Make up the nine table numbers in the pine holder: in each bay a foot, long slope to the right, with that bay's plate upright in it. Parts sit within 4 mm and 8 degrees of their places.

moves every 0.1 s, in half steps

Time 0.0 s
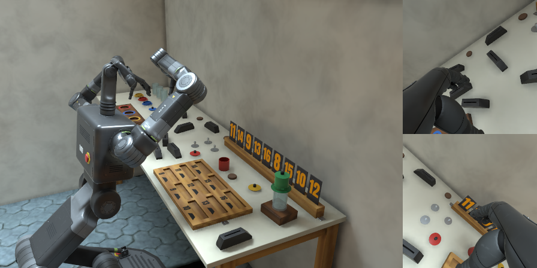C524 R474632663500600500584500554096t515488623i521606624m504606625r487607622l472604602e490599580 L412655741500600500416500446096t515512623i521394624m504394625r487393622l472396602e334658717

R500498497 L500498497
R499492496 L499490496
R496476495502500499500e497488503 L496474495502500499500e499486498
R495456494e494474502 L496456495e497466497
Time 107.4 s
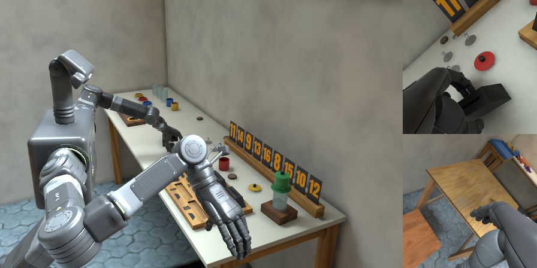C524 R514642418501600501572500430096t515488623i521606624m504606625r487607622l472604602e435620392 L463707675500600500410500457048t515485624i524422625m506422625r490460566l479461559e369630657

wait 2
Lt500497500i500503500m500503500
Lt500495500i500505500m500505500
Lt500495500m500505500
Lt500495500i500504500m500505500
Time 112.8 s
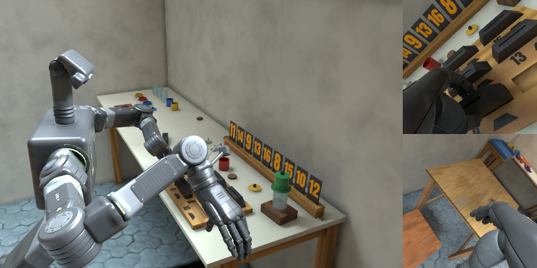C524 R515642417501600501572500430096t515488623i521606624m504606625r487607622l472604602e435620392 L480701576500600502408501460027t516475624i524433625m507433626r490457556l478458551e430649640

L498510504
L497512503
L498514501
L498514501
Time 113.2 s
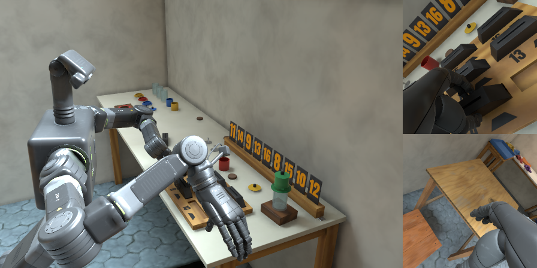C524 R515642417501600501572500430096t515488623i521606624m504606625r487607622l472604602e435620392 L480703576500600502408501460027t516475624i524433625m507434625r490457556l478458551e429650640

hold
hold
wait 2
L497504503
L497488503
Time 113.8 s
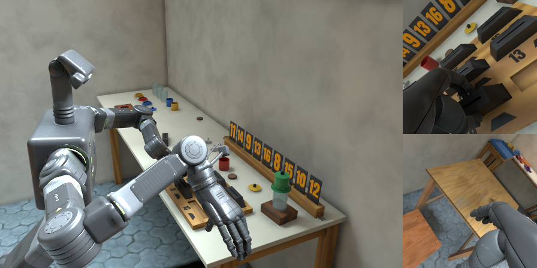C524 R514642417501600501572500430096t515488623i521606624m504606625r487607622l472604602e435620392 L480703576501600502408501460027t516475624i524433625m507434625r490457556l478458551e429650640

L498474504
L500474503
hold
hold
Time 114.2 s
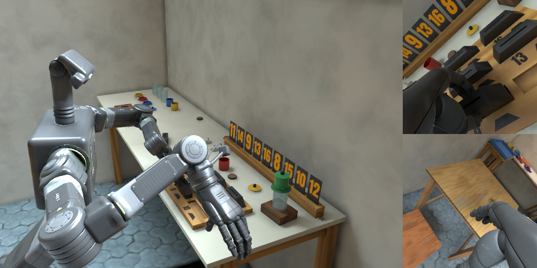C524 R515642417501600501572500430096t515488623i521606624m504606625r487607622l472604602e435620392 L480700576500600502408501460027t516475624i524433625m507433626r490457556l478458551e429649640

hold
hold
L498502501496502498500
L500504500
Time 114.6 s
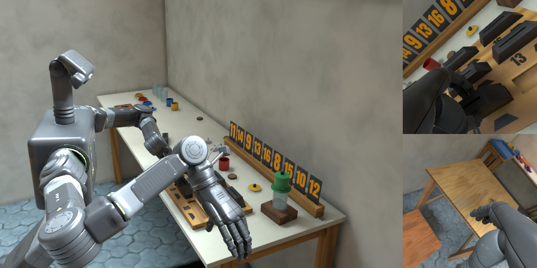C524 R515642417501600501572500430096t515488623i521606624m504606625r487607622l472604602e435620392 L480700576501600500408501461027t516475624i524433625m507433626r490457556l478458551e429649640

L498506501
L498506501499500498500
L498510501e498498501
L498512501
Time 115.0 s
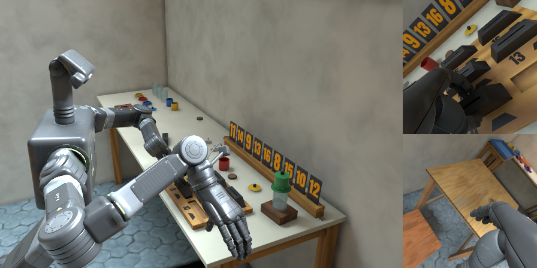C524 R515642417501600501572500430096t515488623i521606624m504606625r487607622l472604602e435620392 L480702576501600500408501461027t516475624i524433625m507433626r490457556l478458551e428649641

L498512501
L498514501
hold
hold
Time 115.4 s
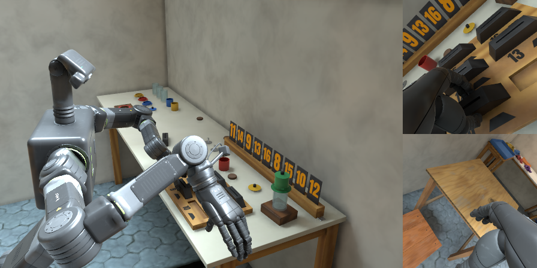C524 R515642417501600501572500430096t515488623i521606624m504606625r487607622l472604602e435620392 L480704575501600499408501461027t516475624i524433625m507434626r490457556l478458551e428650640

hold
Lt500491498i499504499m499505498
L498500501500502500500t499500500i500501500m500501500
Lt500501500i500499500m500499500
L498500501500500500500t500501500i500498500m500498500
L500498503t500501500i500497500m500497500
L500494503t500502500i500497500m500497500
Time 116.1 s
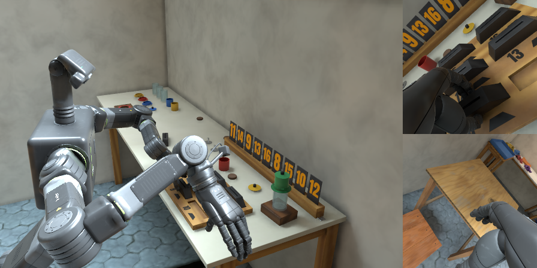C524 R515642417501600501572500430096t515488623i521606624m504606625r487607622l472604602e435620392 L480704575501600500408501461032t516478624i524431625m506431626r490457556l478458551e428650640

L500478503t500508500i500492500m500490500r500502504l501502502
L498460507t499508500i500492500l500501503
L496442529t499505500r500502507l501502505
L496436556500502500500l500501503
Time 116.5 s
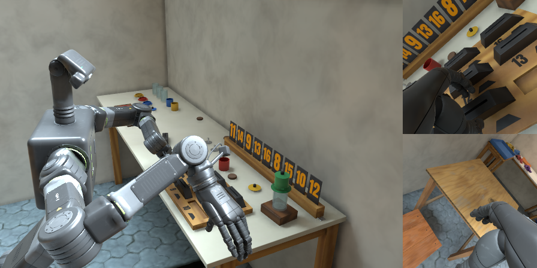C524 R515642417501600501572500430096t515488623i521606624m504606625r487607622l472604602e435620392 L480697578501600500408501461048t515485624i524422625m506422626r490459560l478459554e427647642

L494450589500504500500l500500502
L494474610498508501500r500500502l500500502e394458561
L493490621498508501500r500500502e382460556
L495496623500508500500
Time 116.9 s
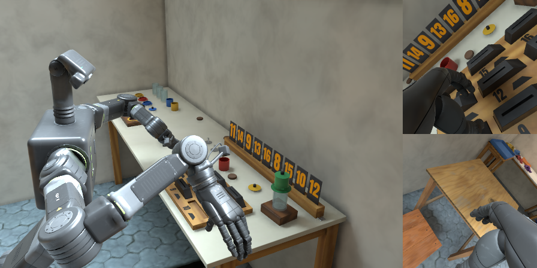C524 R515642417501600501572500430096t515488623i521606624m504606625r487607622l472604602e435620392 L479691595501600499407500465048t515485624i524422625m506421626r490459564l478460557e408638653

L495498623500508500500r500500502l500500502
L493500621500508500500
L489500623500508500500
L486500622500508500500l501501501
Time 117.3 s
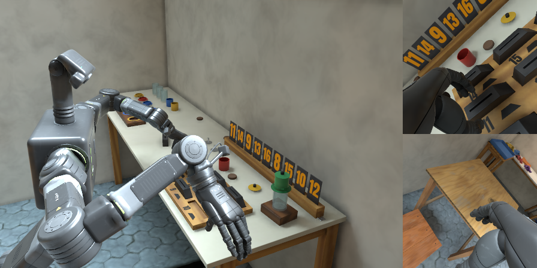C524 R514642417501600501572500430096t515488623i521606624m504606625r487607622l472604602e435620392 L478691622500600499404500471048t515485624i524422625m506421626r490459566l478460559e387634658

L483500622502508499500
L481498619502508499500
L475500619500508500500
L472500618500508500500
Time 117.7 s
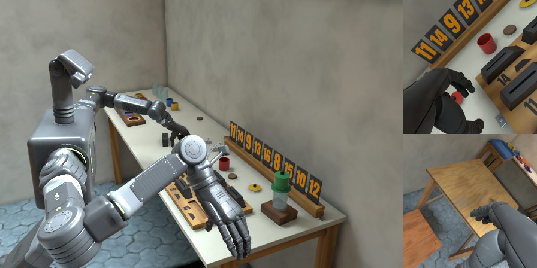C524 R514642418501600501572500430096t515488623i521606624m504606625r487607622l472604602e435620392 L474691644501600499403500475048t515485624i524422625m506421626r490459566l479461560e374630658

L468500619500508500500
L464498615500508500500
L461498612502508499500
L459498612503508500500
